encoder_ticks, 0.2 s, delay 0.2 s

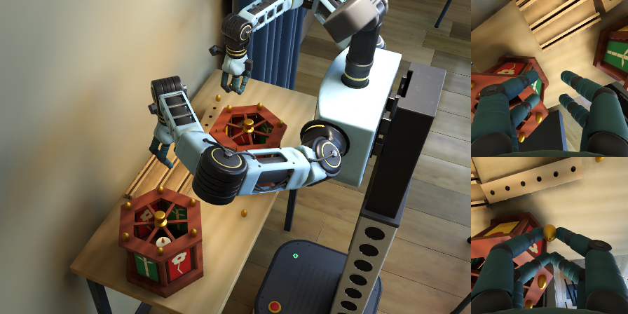R joints 106 42 -99 113 -79 87 -14, 420 -127 208, 0 -1 -100, -11 -99 1, 11, tips 19 -13 131, 19 14 131, -19 6 127, -19 -6 128. L joints 130 54 -123 110 -69 84 -71, 444 239 245, 0 0 -100, -48 -88 0, 28, tips 18 22 131, 19 -22 131, -19 -22 131, -19 22 131. Torso joints 695. Base. Camera -65 1085 1285, 25 -64 -73, -92 -39 2
3252,2530,921,3335,1149,3042,1888,11,19,-13,131,19,14,131,-19,6,127,-19,-6,128,3533,2667,646,3296,1267,3003,1236,28,18,22,131,19,-22,131,-19,-22,131,-19,22,131,695,0,0,2048

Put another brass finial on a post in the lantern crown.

3287,2280,976,3216,1225,3056,2022,0,19,-4,127,19,-2,125,-19,0,124,-19,0,125,3533,2668,646,3297,1268,3003,1236,27,18,22,131,19,-22,131,-19,-22,131,-19,22,131,695,0,0,2048
